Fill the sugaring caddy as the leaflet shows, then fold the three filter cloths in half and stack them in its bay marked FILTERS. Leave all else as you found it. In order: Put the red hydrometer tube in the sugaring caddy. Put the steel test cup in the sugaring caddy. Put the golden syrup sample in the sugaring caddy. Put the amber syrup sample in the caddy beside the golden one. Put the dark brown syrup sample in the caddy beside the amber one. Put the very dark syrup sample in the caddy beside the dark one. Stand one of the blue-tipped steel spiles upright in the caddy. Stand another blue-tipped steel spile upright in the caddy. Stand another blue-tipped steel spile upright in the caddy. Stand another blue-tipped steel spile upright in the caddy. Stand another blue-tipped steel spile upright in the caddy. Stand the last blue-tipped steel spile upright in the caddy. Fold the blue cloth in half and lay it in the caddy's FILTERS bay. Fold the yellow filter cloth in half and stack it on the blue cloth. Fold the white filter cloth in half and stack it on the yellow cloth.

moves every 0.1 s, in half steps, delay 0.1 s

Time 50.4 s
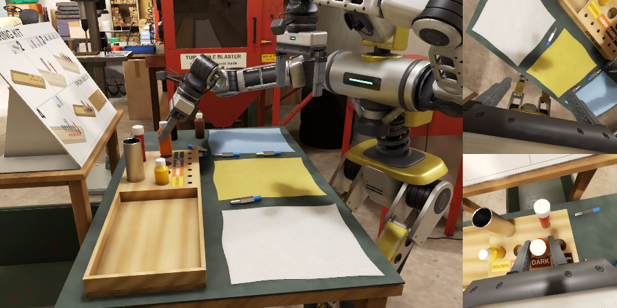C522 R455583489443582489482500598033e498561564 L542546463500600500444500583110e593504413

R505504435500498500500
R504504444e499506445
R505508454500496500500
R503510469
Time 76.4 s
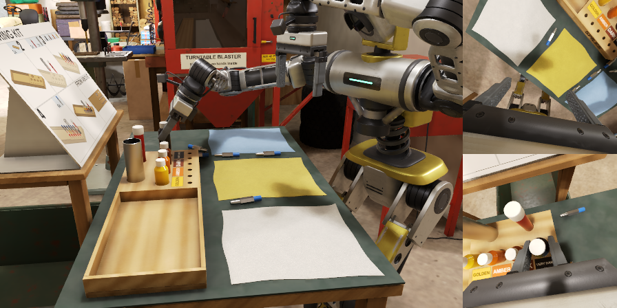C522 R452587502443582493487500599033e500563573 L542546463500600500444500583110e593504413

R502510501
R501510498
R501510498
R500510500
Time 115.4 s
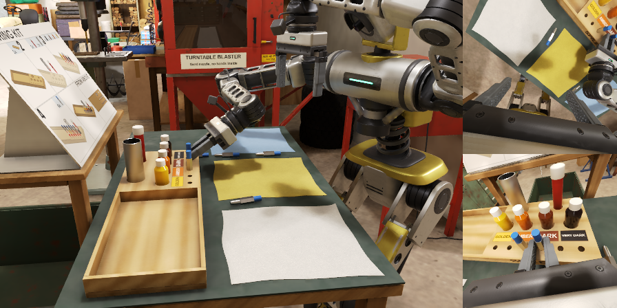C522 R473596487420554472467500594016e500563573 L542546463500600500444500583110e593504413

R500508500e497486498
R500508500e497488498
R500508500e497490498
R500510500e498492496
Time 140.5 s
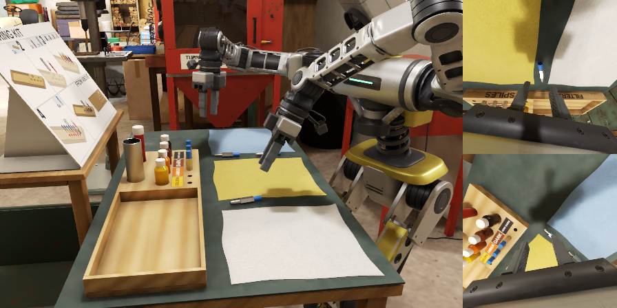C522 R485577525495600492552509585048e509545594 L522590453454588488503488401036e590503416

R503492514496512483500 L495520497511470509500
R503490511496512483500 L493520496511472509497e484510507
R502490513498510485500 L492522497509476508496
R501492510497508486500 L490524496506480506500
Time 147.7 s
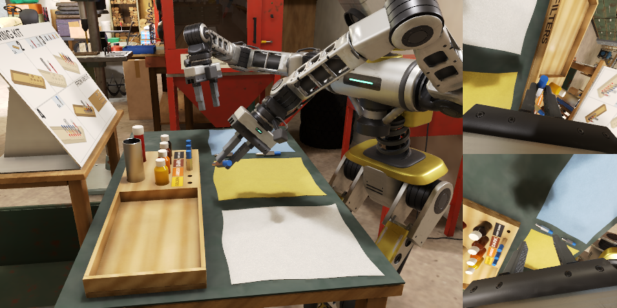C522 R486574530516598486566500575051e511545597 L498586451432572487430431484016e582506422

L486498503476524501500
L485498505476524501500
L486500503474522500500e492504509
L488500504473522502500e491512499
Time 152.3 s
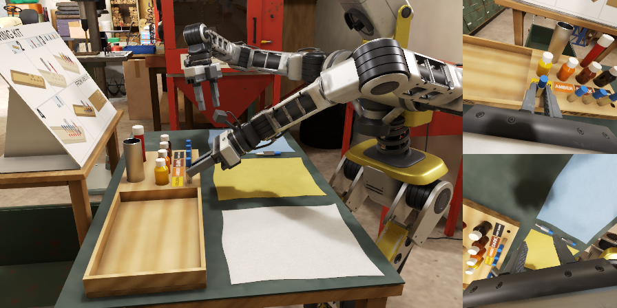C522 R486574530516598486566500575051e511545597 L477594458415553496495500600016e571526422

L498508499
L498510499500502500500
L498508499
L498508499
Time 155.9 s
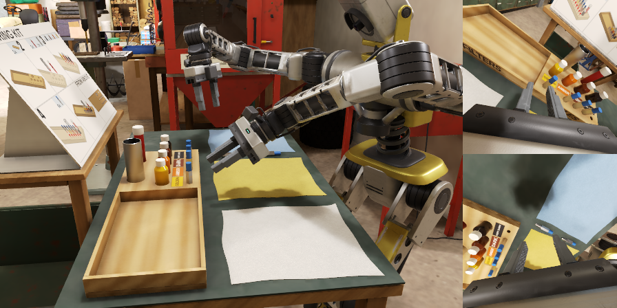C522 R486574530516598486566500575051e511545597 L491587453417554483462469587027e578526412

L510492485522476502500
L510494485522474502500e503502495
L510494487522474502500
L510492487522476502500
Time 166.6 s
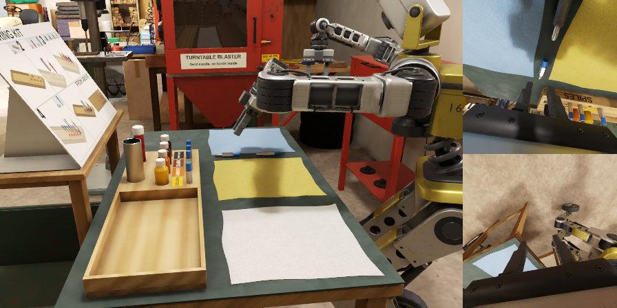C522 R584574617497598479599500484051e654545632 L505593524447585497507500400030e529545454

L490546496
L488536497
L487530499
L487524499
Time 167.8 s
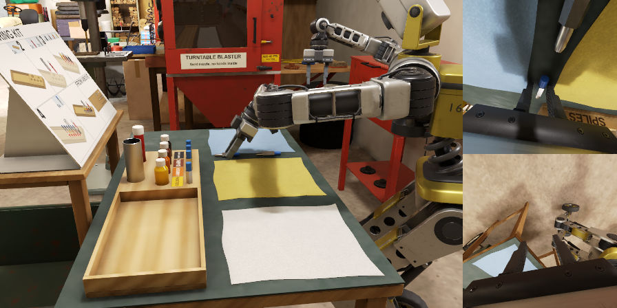C522 R585574617497598479599500484051e654545632 L499610523447585496507500400027e529554453

L500500500500500500473
hold
hold
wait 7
L500494500
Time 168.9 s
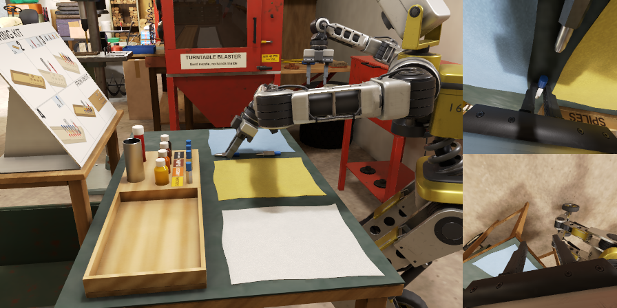C522 R584574617497598479599500484051e654545632 L499610523447585496507500400016e529554453

L503488499
L504476500
L507466500
L507458500498502499500
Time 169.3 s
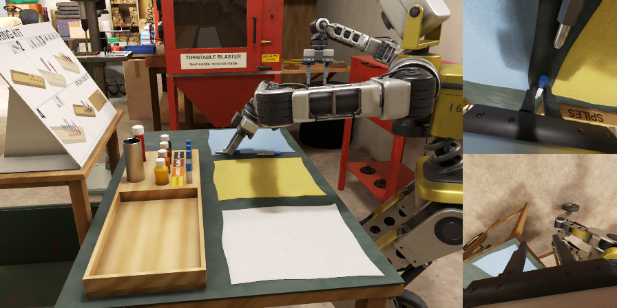C522 R584574617497598479599500484051e654545632 L500606523447585496507500400016e529552453

L507456500496506500500e498468499
L504462498492510502500
L498470496487516502500
L494478494483520501500
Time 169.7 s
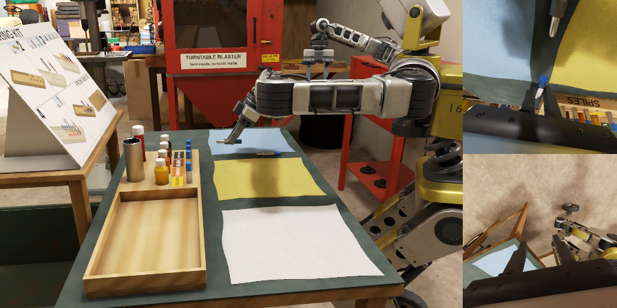C522 R585574617497598479599500484051e654545632 L501598523446584496501496400016e529547453

L491486492482524503500
L488490493481526504500
L488492493479528503500
L488492493479528503500
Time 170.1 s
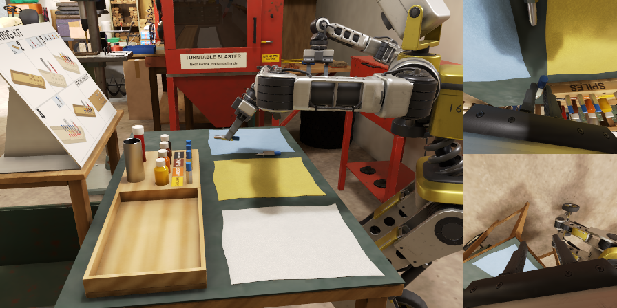C522 R584574617497598479599500484051e654545632 L499595521444583494486484402016e529544453

L489492491480526502500
L489494491480526502500
L488492493479528503500
L488492493481528504500
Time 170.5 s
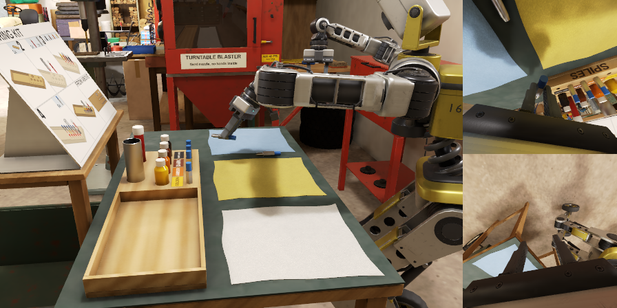C522 R584574617497598479599500484051e654545632 L497594520442581493467469411016e529541452

L488492493482526503500
L488492493480526502500
L488492493479528503500
L488492493479528503500
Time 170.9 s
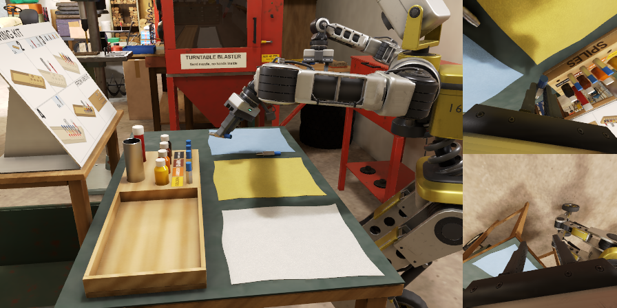C522 R584574617497598479599500484051e654545632 L494592518438578494449454428016e529539450

L488492493479526503500
L488492493479526503500
L490492494480528502500
L490492494482528503500
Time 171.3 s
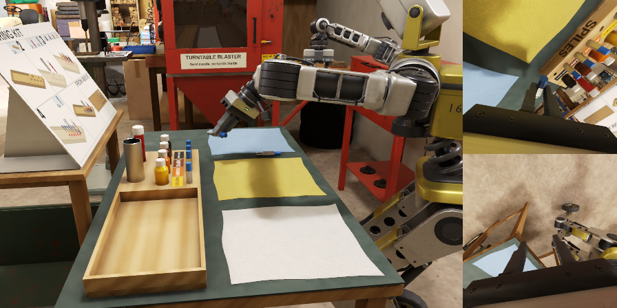C522 R584574617497598479599500484051e654545632 L491590516435576494437442448016e530537448

L490492494479526503500
L490492494479526503500
L487492494480526502500
L488492493480528502500e505482489
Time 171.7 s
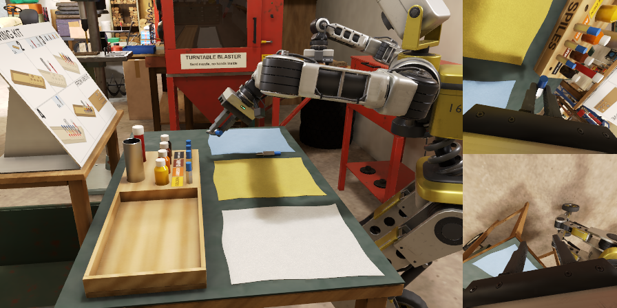C522 R584574617497598479599500484051e654545632 L490589515433574496431436468016e530534446

L488492493479528503500
L490492494479526503500
L490496494479524503500
L490496494478524505500
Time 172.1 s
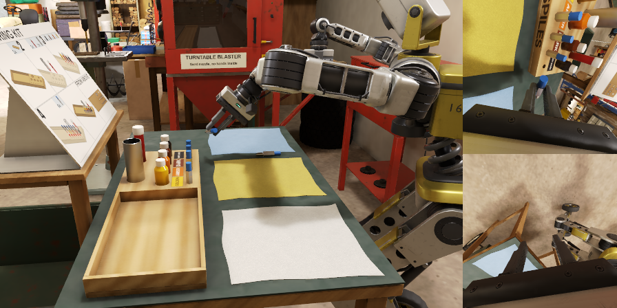C522 R584574617497598479599500484051e654545632 L487587513431572499428431495016e531531444

L489496495476524504500
L489498495475522503500
L490500494474522505500
L489500495475522506500
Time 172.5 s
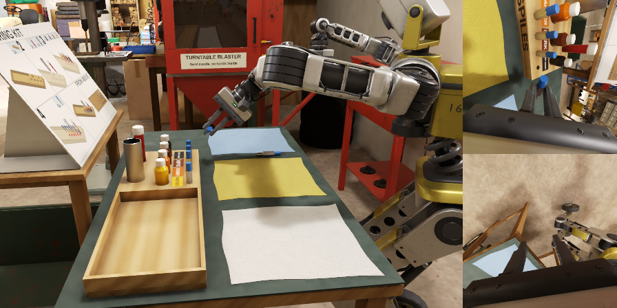C522 R584574617497598479599500484051e654545632 L484586512428570498431430521016e531530444

L489500495475522506500
L489498495475522506500
L490500494474522505500
L489500495474522505500
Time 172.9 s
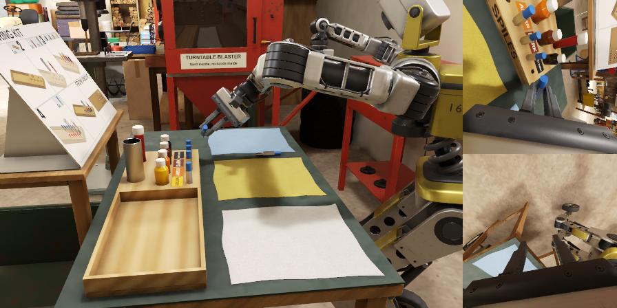C522 R584574617497598479599500484051e654545632 L482586511425566497440434545016e532528444

L489500495475522506500
L490498496475522506500
L490500496474520505500
L489500495474520505500
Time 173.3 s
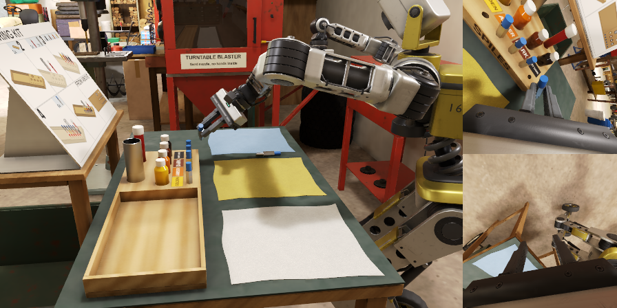C522 R584574617497598479599500484051e654545632 L480586510422563497451443566016e532527444

L489500495476522504500
L489498495476522504500
L489498495474522505500e503486502
L490500496474522505500e504486505
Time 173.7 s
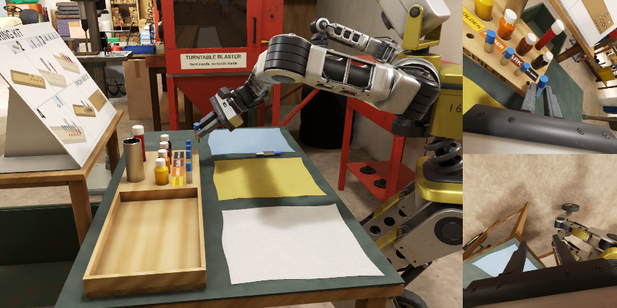C522 R584574617497598479599500484051e654545632 L477586509420560498465455582016e533525444

L490500496475522506500
L490500496475522506500e500502493
L489500495474522505500e497512489
L489502495474522505500
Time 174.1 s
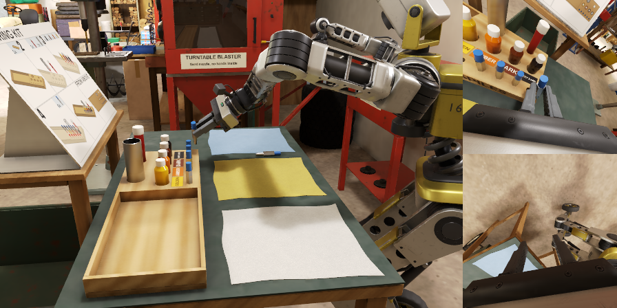C522 R584574617497598479599500484051e654545632 L475586508418557501481472594016e533523444

L489500495475522506500
L490498496476520504500
L490502496478518505500e500504493
L491506499481516504500e496516491
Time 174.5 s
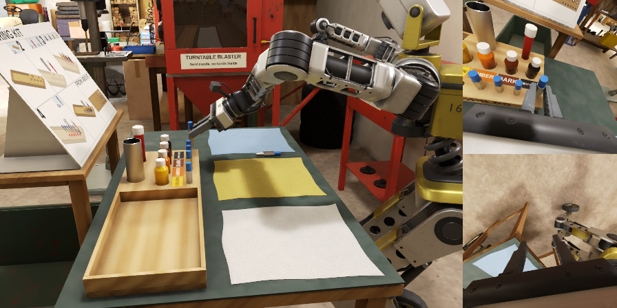C522 R585574617497598479599500484051e654545632 L473586507416554503497490599016e533524443

L492512497485512502500e496516491
L492512497492508502500
L497512498496504502500
L498510499497502501500
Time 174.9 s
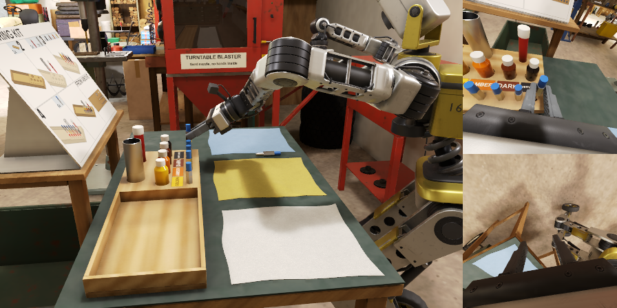C522 R584574617497598479599500484051e654545632 L471588507415553505505499600016e533527442

hold
L499502502
hold
L500500500
hold
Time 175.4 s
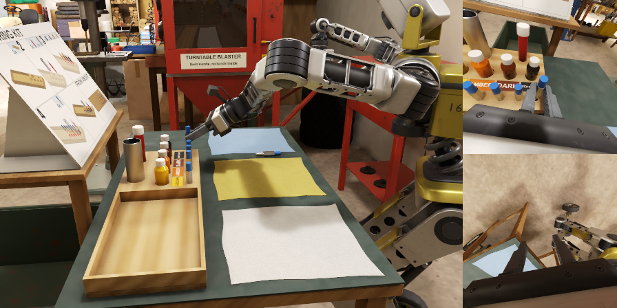C522 R585574617497598479599500484051e654545632 L471590507415553505506500600016e532527442

hold
L500502500
L500506500
L500508500
L500510500
L500510500
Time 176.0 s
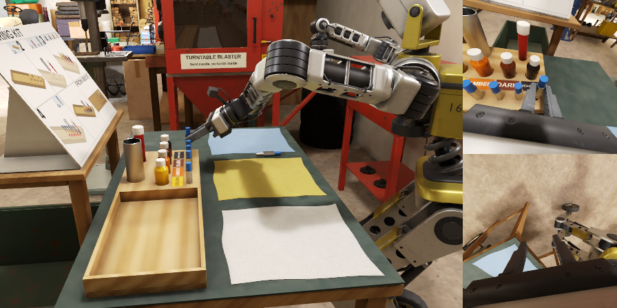C522 R584574617497598479599500484051e654545632 L471591507415553505506500600016e532528442

L500510500
L500508500
L500510500
L500510500
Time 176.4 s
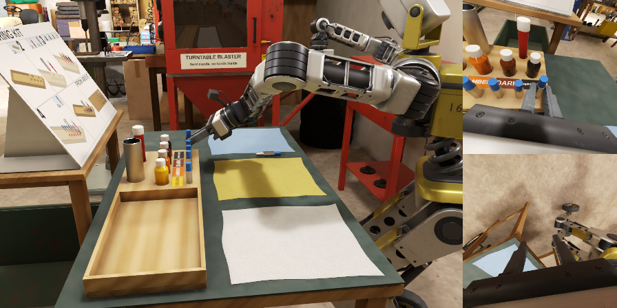C522 R585574617497598479599500484051e654545632 L471593507415553505506500600016e532529442

L500510500
L499508502
L499510502
L500508500
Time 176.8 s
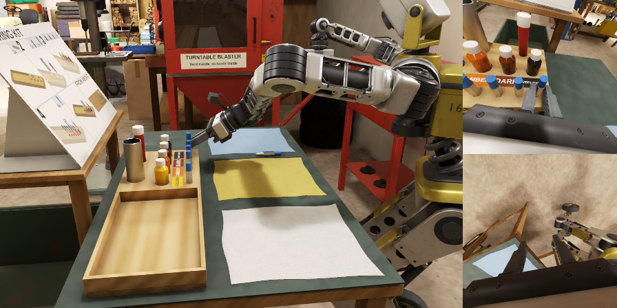C522 R585574617497598479599500484051e654545632 L471595507415553505506500600016e531530443

L500510500
L500508500
L499508502
L499508502
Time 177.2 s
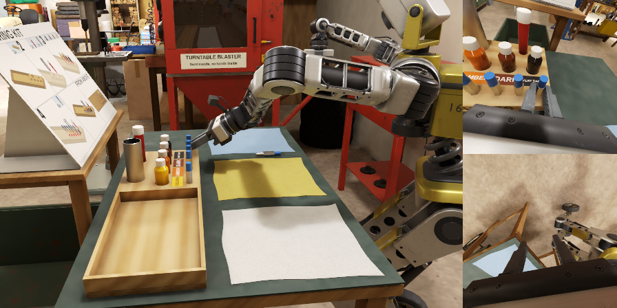C522 R585574617497598479599500484051e654545632 L471597507415553505506500600016e531531443

L499510502
L500500500
hold
hold
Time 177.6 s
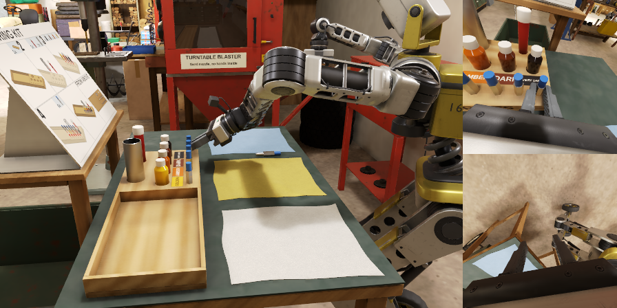C522 R584574617497598479599500484051e654545632 L471597507415553505506500600016e531531443

L499500502
hold
hold
L499500502500500500511
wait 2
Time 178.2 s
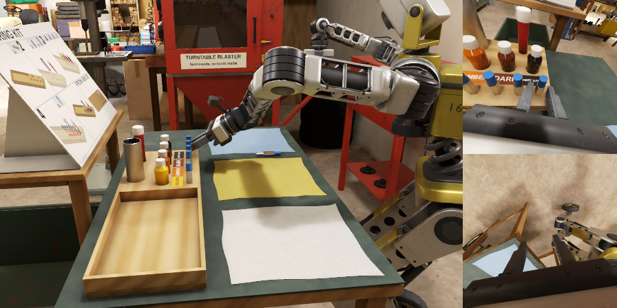C522 R585574617497598479599500484051e654545632 L471597507415553505506500600027e531531444

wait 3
L503498499
L507496497
L514492497
L520488498502500501500
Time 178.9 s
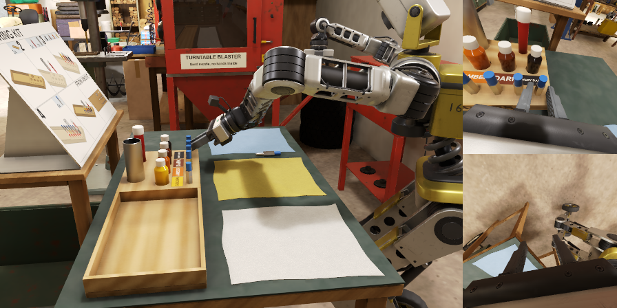C522 R584574617497598479599500484051e654545632 L472597507415553505506500600027e531531443

L527482498
L532480498503498499500
L532482498507494497500
L529486502511490497500
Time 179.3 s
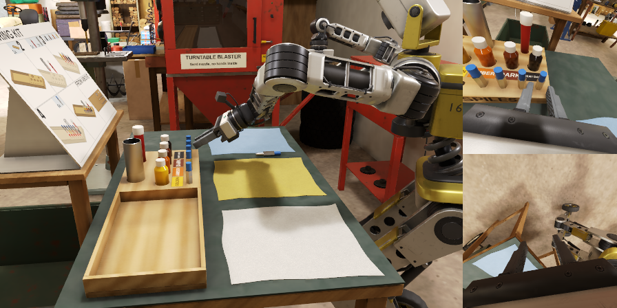C522 R585574617497598479599500484051e654545632 L477593506415553505505499600027e532529441

L526490504515486498500
L520494505519482496500
L517496506522478495500
L517498506525478494500
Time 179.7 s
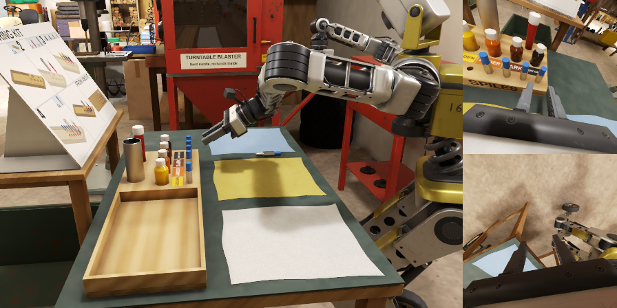C522 R585574617497598479599500484051e654545632 L483591507416554503495488599027e532529441

L519500507525478494500
L517498506525478494500
L516498508525478494500
L519498507525478494500
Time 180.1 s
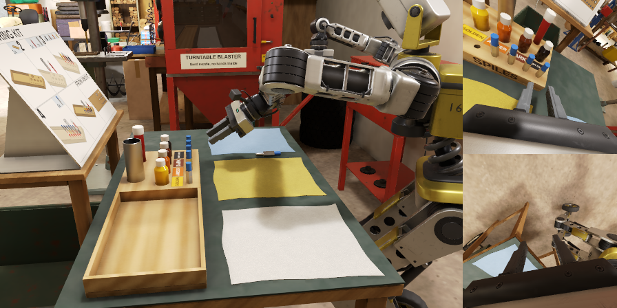C522 R584574617497598479599500484051e654545632 L486590508418558499478470593027e531531442

L519498507524478496500
L518498509524478496500
L516500508526478495500
L516498508526478495500
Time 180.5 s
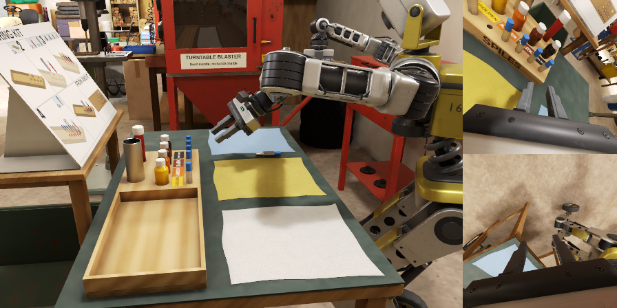C522 R585574617497598479599500484051e654545632 L490590510421561497462455581027e531533444

L517498506525478494500
L518498509525478494500
L518498509525478494500
L516498508525478494500
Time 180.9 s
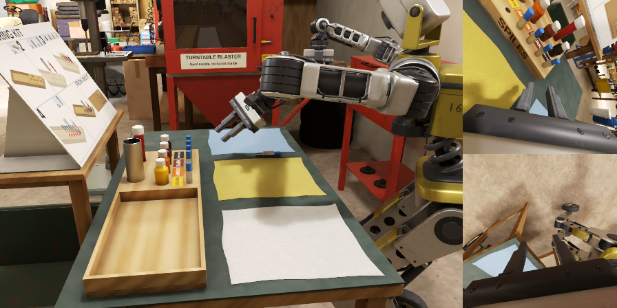C522 R585574617497598479599500484051e654545632 L494590512424565496448443564027e530535445

L516498508525478494500e499502509
L519498507525478494500
L518496509525478494500
L518500509525478494500
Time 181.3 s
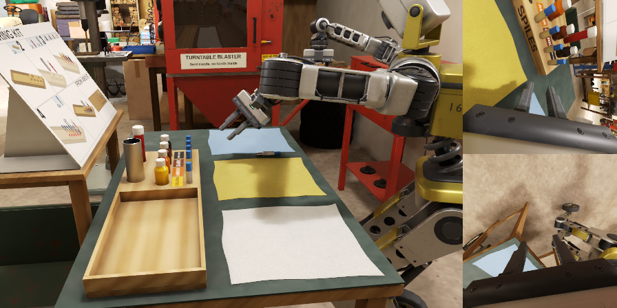C522 R584574617497598479599500484051e654545632 L498589514427568496437435542027e530536446

L518498509525478497500
L518500509524478496500
L518500509525478494500
L518498509525476494500
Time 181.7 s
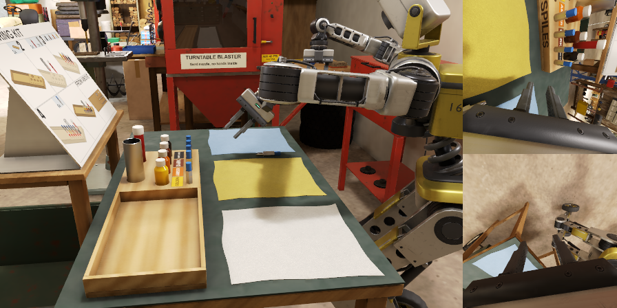C522 R585574617497598479599500484051e654545632 L502589516430572497429432519027e530538447

L519500507524476496500
L522502507523476498500
L523502505521474497500
L525504506521474497500
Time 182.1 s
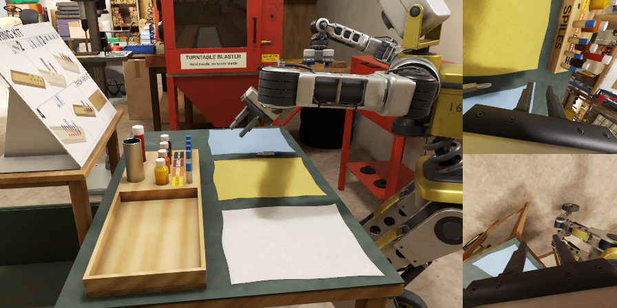C522 R585574617497598479599500484051e654545632 L506589517433574498426433493027e529540448

L526504507520472498500
L526504507520472498500
L525506506518472497500
L525506506518474497500e500494519
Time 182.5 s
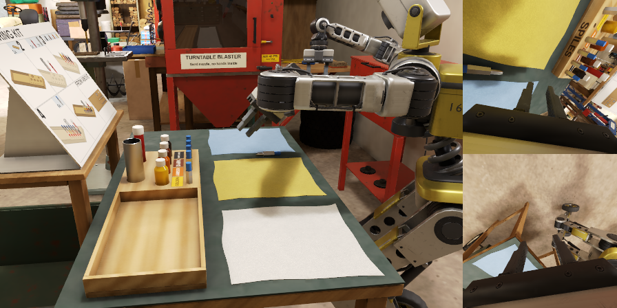C522 R585574617497598479599500484051e654545632 L512589519435576496429437468027e529543451

L526506504520474498500e501484517
L527504505520472498500e501480517
L527504505520472498500e502480520
L525504506520472498500e501482517
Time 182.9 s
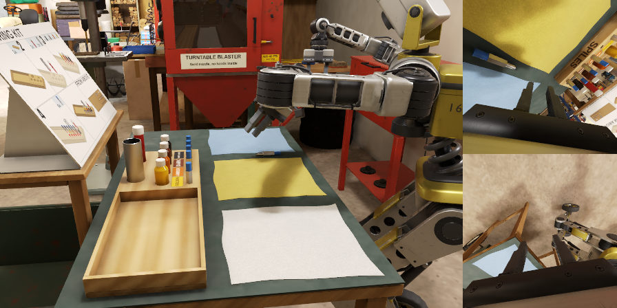C522 R585574617497598479599500484051e654545632 L517591520437577494437445446027e529541455

L525506506520472498500e501484517
L525506506518472497500e503482521
L526504507518474497500e505480522
L526504507520472498500e504480519
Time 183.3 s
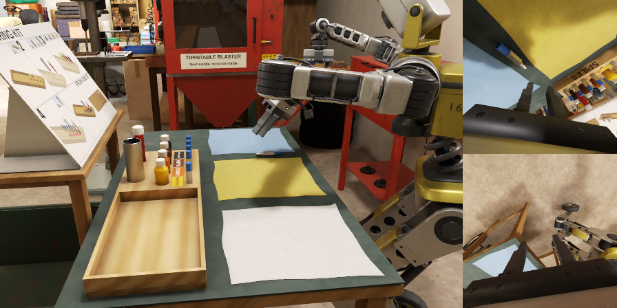C522 R585574617497598479599500484051e654545632 L523592521439579493450455426027e529537459

L526506507521472497500e503478514
L526506504521472497500e505480515
L527504505520472498500e504490517
L526506507520474498500
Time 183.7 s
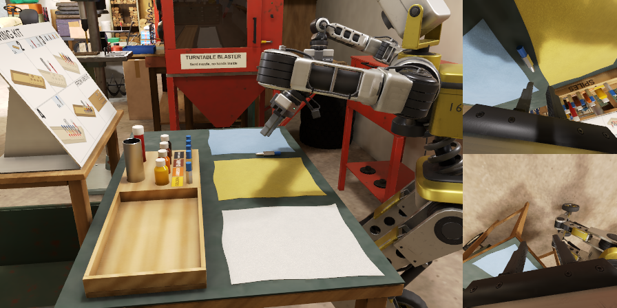C522 R584574617497598479599500484051e654545632 L528593522442581493466468412027e530533462

L526506507520474498500e502502515
L526506507520472498503e504488517
L526504507520472498500e504492517
L525504506518472497500e502504513
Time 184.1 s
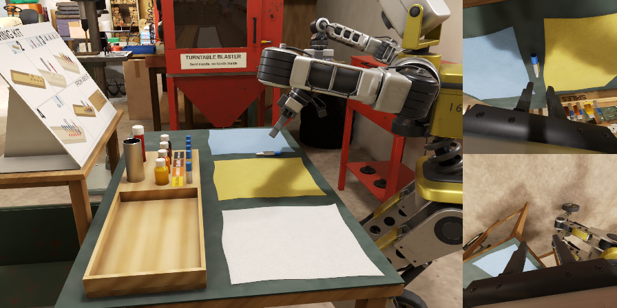C522 R584574617497598479599500484051e654545632 L533594524444583493482480404027e531532466

L521508504518476497500
L516512505515478498500
L507516504513482498500
L501522503508488498500
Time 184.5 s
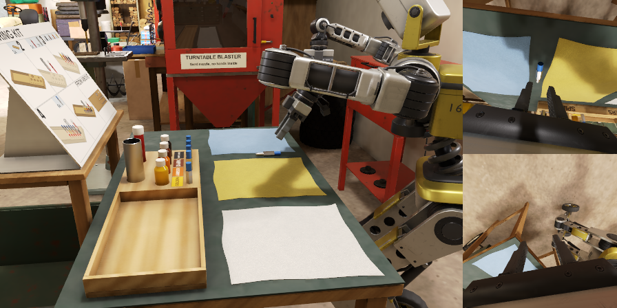C522 R585574617497598479599500484051e654545632 L539596525447584494503495400030e531534468

L493524500506494499500
L491522499
L491516499
L493510500
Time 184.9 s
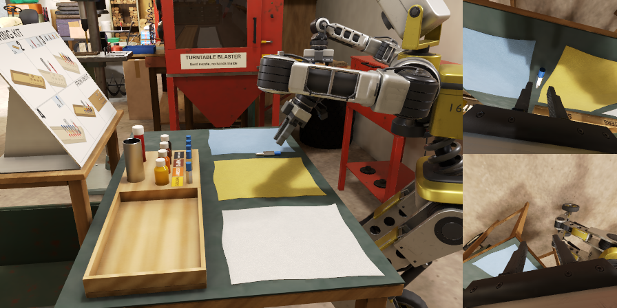C522 R584574617497598479599500484051e654545632 L538600525448585495509500400030e530537468

hold
hold
hold
L498502499
L497504501
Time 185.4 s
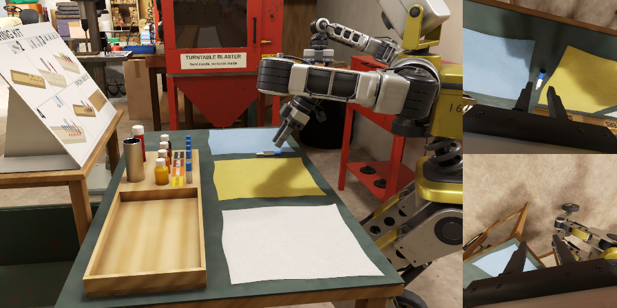C522 R584574617497598479599500484051e654545632 L537602525448585495509500400030e530538467

L496508500500498500500
L493512500500498500497
L488516500
L487520499
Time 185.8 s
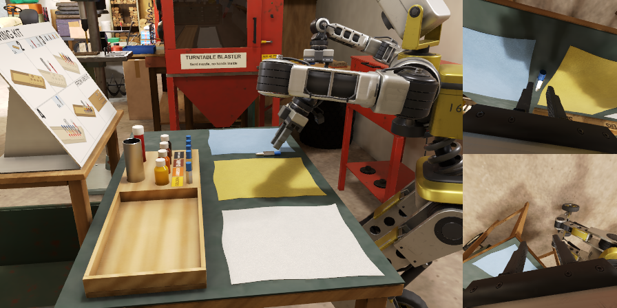C522 R585574617497598479599500484051e654545632 L536604525448585495510500400027e530539467

L488520500
L488520500
L488518500
L491514499
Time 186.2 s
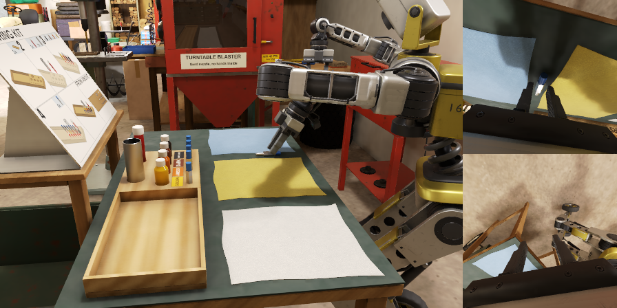C522 R585574617497598479599500484051e654545632 L533608525448585495510500400027e530541466

L494508501
L496506500
hold
hold
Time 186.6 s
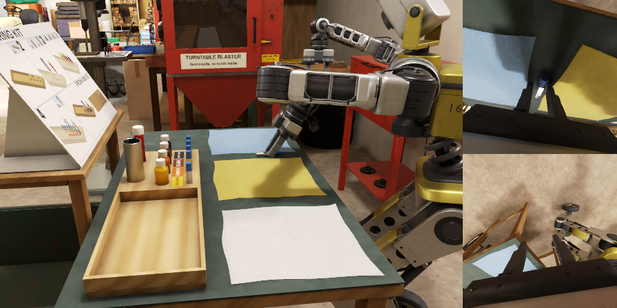C522 R585574617497598479599500484051e654545632 L532610525448585495510500400027e529543466

hold
L500500500501500503473
hold
L500500500500500500500
hold
